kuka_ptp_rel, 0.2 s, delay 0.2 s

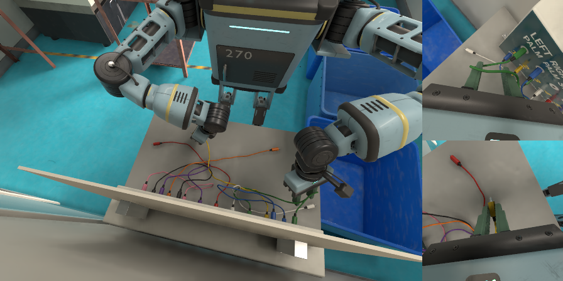R joints 102 26 -107 114 -92 100 15, 345 -166 92, -13 -43 -89, -96 27 1, 13. L joints 124 33 -119 104 -102 75 -73, 532 210 180, 34 24 -91, 58 -81 0, 38. Torso joints 492. Base. Camera 675 -14 765, -42 -12 -90, -21 98 -3

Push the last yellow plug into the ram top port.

R: PTP_REL {A1 1.60, A2 -2.56, A3 0.50, A4 -1.72, A5 -1.42, A6 0.05, A7 -7.26}
R: GRIP(0.3)
L: PTP_REL {A1 -2.10, A2 0.07, A3 -0.90, A4 -1.39, A5 -0.31, A6 0.84, A7 7.19}
L: GRIP(40.7)
SET_torso({t1 -1.1})
